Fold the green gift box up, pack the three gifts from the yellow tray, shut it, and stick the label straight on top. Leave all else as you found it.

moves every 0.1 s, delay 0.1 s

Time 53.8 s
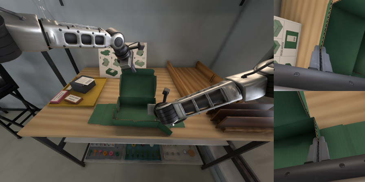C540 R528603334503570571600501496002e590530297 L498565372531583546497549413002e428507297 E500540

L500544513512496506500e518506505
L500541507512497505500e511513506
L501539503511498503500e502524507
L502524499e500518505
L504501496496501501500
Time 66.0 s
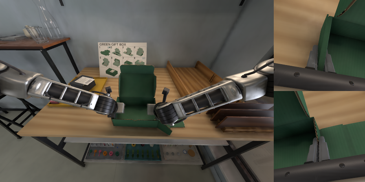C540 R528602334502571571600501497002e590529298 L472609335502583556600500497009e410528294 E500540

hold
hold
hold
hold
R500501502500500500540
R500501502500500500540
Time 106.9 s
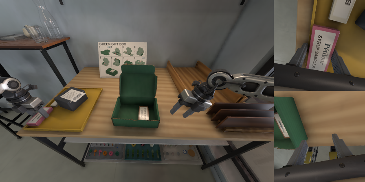C540 R551593315466594502594534495060e623533266 L369609322500600500600500496055e376533253 E500540

R501500499500500500500 L506450501
L508449500e499488494
L521459501e500489498
R500500500 L537469501500500500494e501491502
L547483501
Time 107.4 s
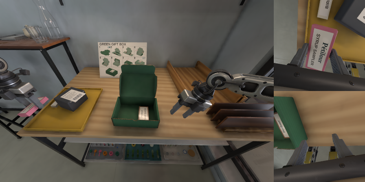C540 R551593315466594502594534495060e623533266 L376586322500600501600500494052e375528250 E500540

L551494502
L552500502
L553500502
L553500501
L553500501
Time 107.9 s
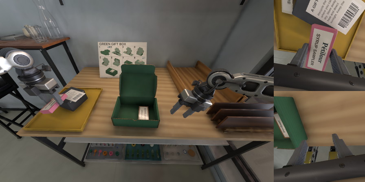C540 R551592315466594502594534495060e623533266 L405583323500600501600500494052e377526255 E500540

L553499502e513491525
L552499502
L552499502
L552500501
L553500502
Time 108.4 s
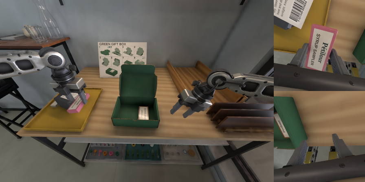C540 R551592315466594502594534495060e623533266 L434583325500600500600500494052e384523269 E500540

L553500502500499500500e528493531
L552500502e531492530
L552499501e534494529
L552499501e534496526
L552500502e538498525
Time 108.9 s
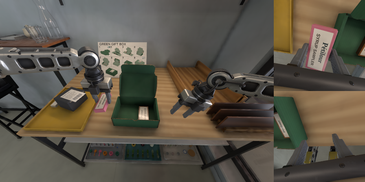C540 R551592315466594502594534495060e623533266 L463583326500600500600500495052e400520286 E500540

L552504502e540500523
L549511501e539504520
L537525501e531511515
L524539501
L512546501
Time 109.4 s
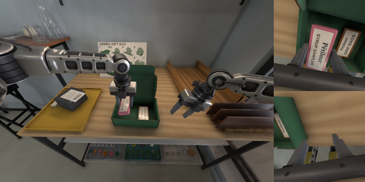C540 R550593315466594502594534495060e623533266 L488591327500600500600500495052e421521299 E500540

L504545501
L500535500
L499523500
L499511500
hold
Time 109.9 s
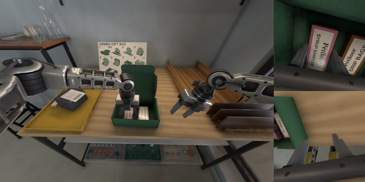C540 R550593315466594502594534495060e623533266 L490609327500600501600500495051e426532301 E500540

hold
L499501500
L499501500500500500518
hold
hold
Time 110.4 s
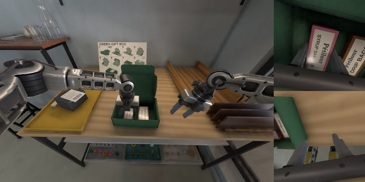C540 R551593315466594502594534495060e623533266 L490610327500600500600500495064e426533301 E500540

hold
L500496500
Re500501500 L499476500e497484499
L497455500e493473497
L491448500e487473494
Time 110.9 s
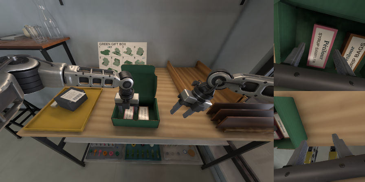C540 R550593315466594502594534495060e623533266 L489603327500600501600500495068e425531301 E500540

L481453498500500500500e479476490
L466467497501500500500e467482484
L454482496502500500500e459491479
L447493496503500500500e455498474
L445499497503500500500e455501470
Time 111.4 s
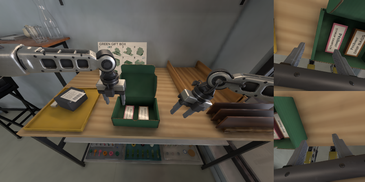C540 R551592315466594502594534495060e623533266 L472584325501600503600499495068e410519293 E500540

L446501502503500500500
L446501508503500500500
L447500514503500500500
L448500517503500501500
L449500520503500501500e484504480
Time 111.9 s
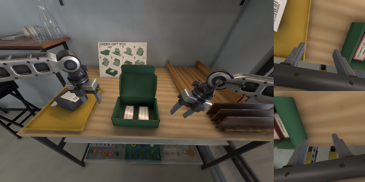C540 R551593315466594502594534495060e623533266 L442584329501599510600499494068e390522276 E500540

L450501522503500500500e487502482
L450500524503500500500
L450500525503500500500
L452500526503500500500
L452500526503500500500
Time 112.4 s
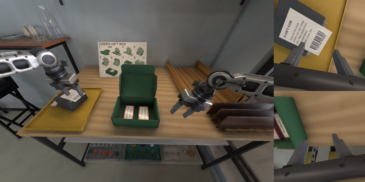C540 R551592315466594502594534495060e623533266 L414584341502599515600499494068e383524268 E500540

L452500526504500501500
L452500526504500501500e504502507
L452501526504500500500e507500511
L452503525504500500500
L456515522503500500500
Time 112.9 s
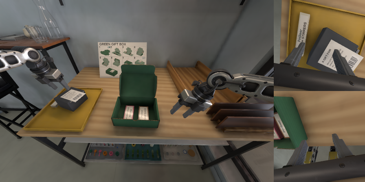C540 R551593315466594502594534495060e623533266 L387585355502598521600499494068e385526271 E500540

L463525518502500501500
L478520511502500501500
hold
hold
hold
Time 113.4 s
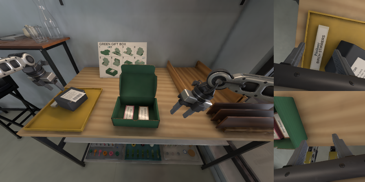C540 R551593315466594502594534495060e623533266 L374592361502597524600500494068e390532278 E500540

hold
hold
L502514503500500500478
L504527505
L503530504
L501525502
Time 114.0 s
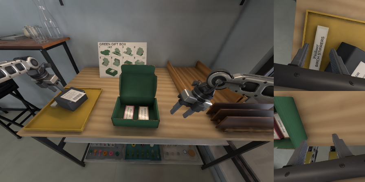C540 R551593315466594502594534495060e623533266 L375598362502597524600500494046e392535280 E500540

L501520500
L501516500500499500500
L500509501
L500503500
hold
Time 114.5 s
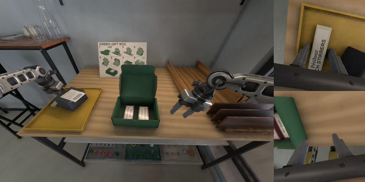C540 R551593315466594502594534495060e623533266 L375608363502597524600500495046e394540282 E500540

hold
hold
hold
L500500500500500500483
hold
hold
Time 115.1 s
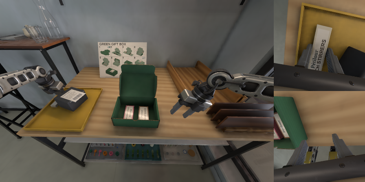C540 R551593315466594502594534495060e623533266 L375608363501597524600500495031e394540282 E500540

L500500500
L499491500
L499475499500500500497
L497461496e490477493
L493454492500499500500
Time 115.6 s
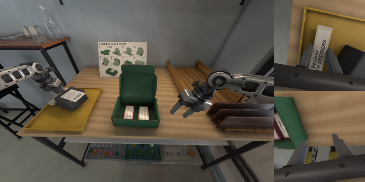C540 R551593315466594502594534495060e623533266 L375601362501597524600500495031e393537281 E500540

L502456493500495500500
L523466497500490500500
L537478498500486500500
L539491494500484500500
L539498489500482500500
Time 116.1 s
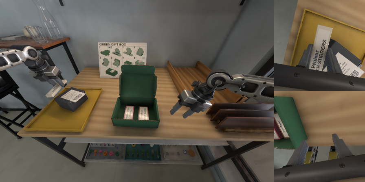C540 R550593315466594502594534495060e623533266 L384583360497597525599500512031e387527274 E500540

L542500484500481499500e497492495
L545500480499481499500e499492497
L546500477499482499500e500492498
L547500475500483500500
L547500474500483500500
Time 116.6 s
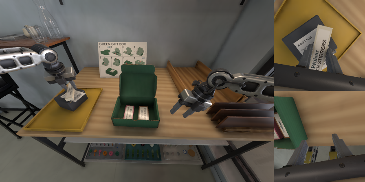C540 R551592315466594502594534495060e623533266 L409583349489597522590500545031e386522272 E500540

L547500474500483499500
L547500474500483499500
L547500474499483499500
L547500475499484499500e519491519
L548500476500483500500
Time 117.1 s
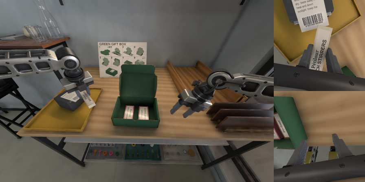C540 R551592315466594502594534495060e623533266 L435583335483597517571500570031e390520277 E500540

L549500477500482500500
L549500479499482499500
L547500483500482499500
L547500488500481500500e539495524
L547500493500481500500e544496523
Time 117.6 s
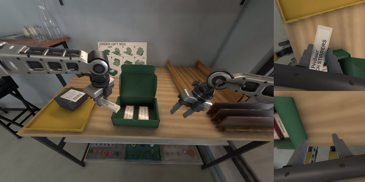C540 R551592315466594502594534495060e623533266 L462583324478597511544499590031e406517290 E500540

L548500499500482500500e545499520
L549500506500482499500e549503518
L548507509500483499500e549507515
L545519509500487499500e547515512
L534532507500492499500e537519508
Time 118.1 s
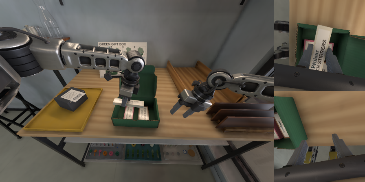C540 R550593315466594502594534495060e623533266 L488585326476597503511500599031e432517301 E500540

L518542504500496500500e523524505
L507541502e512523503
L501531500
L500517500
L500507500
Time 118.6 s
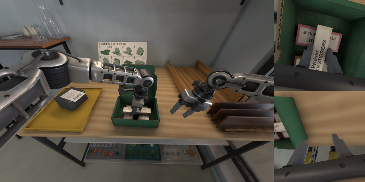C540 R550592315466594502594534495060e623533266 L496603327475597501505501600031e444528304 E500540

hold
hold
hold
L499500501500500500540
L500500500500500500540
L500500500500500500540
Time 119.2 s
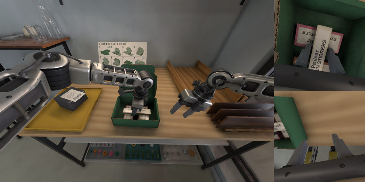C540 R551592315466594502594534495060e623533266 L496604328476597501506500600055e444529304 E500540

L500500500500500500520
hold
hold
L500489500501500499500
L500471500501500498500
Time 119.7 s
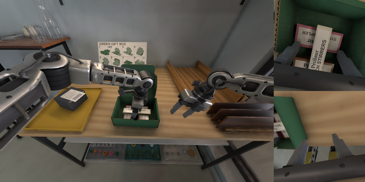C540 R551592315466594502594534495060e623533266 L496604328476597501505500600090e444529304 E500540

R495500501 L500456499502501495500
R486500503 L501450498505502492500
R479500504 L501449501506502489500e474471492
R477500504 L501449506506501488500
R478502504 L502451514506501488500
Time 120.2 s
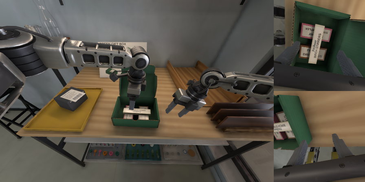C540 R544592316466594502594534495060e620533270 L496579328490599510507491599090e435517301 E500540

R479504504 L503454523507502488500
R484506504 L502458530507502488500
R492509502 L502461534507502487500
R498511500e499499502 L503467537507502486500
R501511500e499500501 L502474540508502485500e493502499
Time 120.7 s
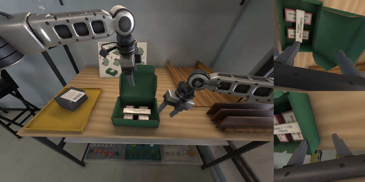C540 R536596317466594502594534495060e615535278 L497555343515596523507476597090e426511298 E500540

R501509500 L502489542507502488500e499506502
L502509543
L504527534
L503538519
L502543508
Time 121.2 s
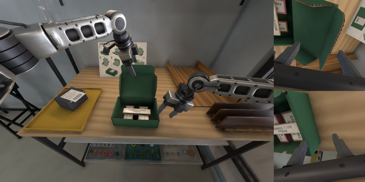C540 R535597318463593502593537495061e615535277 L498557363528591529505468595090e428516300 E500540

L502545504
L502532495499500500500e495512500
L500510481497500500500e490497497
L499491473495500500500e489490496
L498484470493500501500
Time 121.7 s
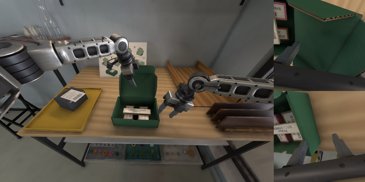C540 R536597318463593503593537495061e615535277 L499571359528592527505470595090e427523301 E500540

L498483469491500501500
L498483468489500501500
L498486467488500502500
L498490466488500505500
L497494466487500508500
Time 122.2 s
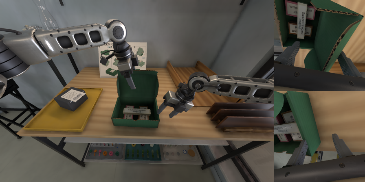C540 R536597318463593503593537495061e615535277 L498562341525596510505488599090e423518299 E500540

L496496465485500510500
L496500466484501510500e510492501
L497505467484501510500e511496502
L498510472484501509500
L499514480484502509500
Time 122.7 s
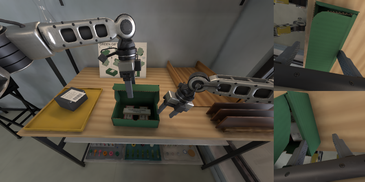C540 R536597318463593503593537495061e615535277 L496562322507598483505517598090e427514299 E500540

L500518489486502507500
L501521498489501504500
L500521503
L500521505502500501500
L500520506508500500500
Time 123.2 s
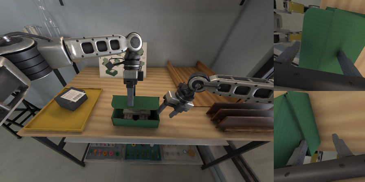C540 R536597318463593502593537495061e615535277 L496572318499594465505535593090e434521302 E500540

L500518505511500499500
L500517505513500499500
L500518505513500499500
L500517505512500499500
L500515505512500499500
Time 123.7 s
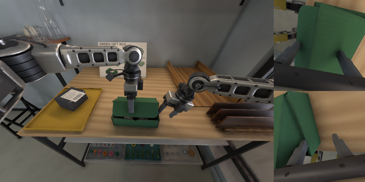C540 R536597318463593503593537495061e615535278 L496581320500599486505514599090e430522302 E500540

L501514506510500499500
L501513507508500500500e498497499
L501512507509500500500e498496499
L500512505510500499500e496500499
L500509500
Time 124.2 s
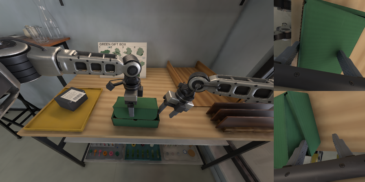C540 R536597318463593503593537495061e615535278 L496588322500600505505495600090e428522301 E500540

L500504495496500500500
L499504493490500501500
L499508492488500502500
L500512493489500501500
L500512495491500501500
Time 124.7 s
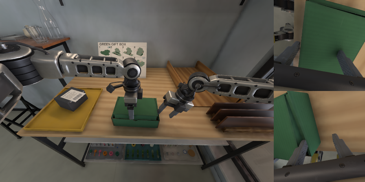C540 R536597318463593503593537495061e615535277 L496591320500600496505504600090e428524301 E500540

L500503497
L500488498497501500500
L500483499
hold
hold
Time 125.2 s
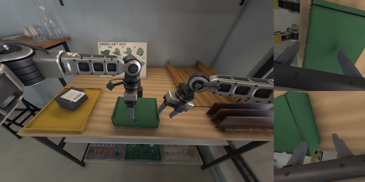C540 R536597318463593503593537495061e615535277 L496588319500600490506510599090e429525302 E500540

L500500501
hold
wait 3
L500501502
hold
hold
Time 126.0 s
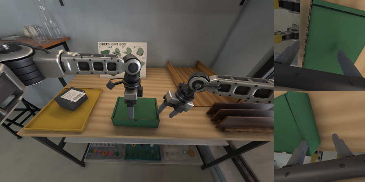C540 R536597318463593503593537495061e615535277 L496588319500600490506510599090e429524301 E500540

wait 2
Le500509501
Le499515501
R502505500 L500495501501499500460e497512500
R503497500 L499480501503498501460e498495499
R503489500 L496473504506496501460
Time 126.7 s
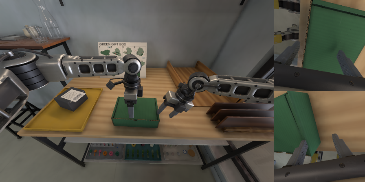C540 R536597318464593502593536495061e615535277 L496587319500600491505509599078e428529302 E500540

R503481499 L490480510510493502486
R502482499 L482490518514491503500
R501491500 L474496525515491503500
L468497530515491503500e480499493
L464497533515491503500e477514493
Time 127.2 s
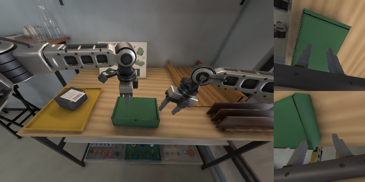C540 R537590317466594502594534495060e616532277 L488578327495599511492489599036e422522299 E500540

L461497533514491503500e476521492
L458498532514491503500e476518490
L458498529515491504500e477518489
Re501501500 L459499524515491504500e479525488
L463500518515492503500e482534487
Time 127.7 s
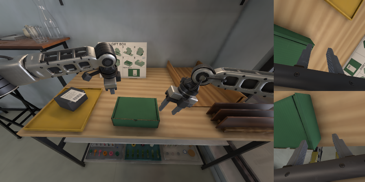C540 R537590317466594502594534495060e616532277 L466577344485592536477461589036e409531294 E500540

L467501510515491503500e484541485
L470501501516491504500e488545483
L472501493516491504500e491546480
L473502486516490503500e491544476
L472504481515490503500e491541472
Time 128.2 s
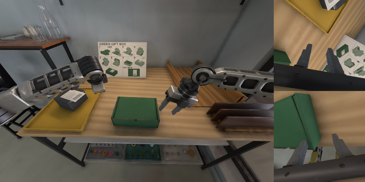C540 R537590317466594502594534495060e616532276 L448577347472577557467436570036e401553284 E500540

L473505479515491504500e492538469
L474505477515490504500e494536466
L475505477515490503500e496534463
L476506479516490503500e498532461
L479507482516491504500e503531461
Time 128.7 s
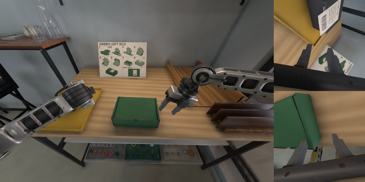C540 R537590317466594502594534495060e616532277 L433579335457557570461418542036e397574266 E500540

L482507487515491504500e509531463
L484511494513491503500e514529465
L484521505508494502500e515525469
L485524513e514518477
L487517516e511512487
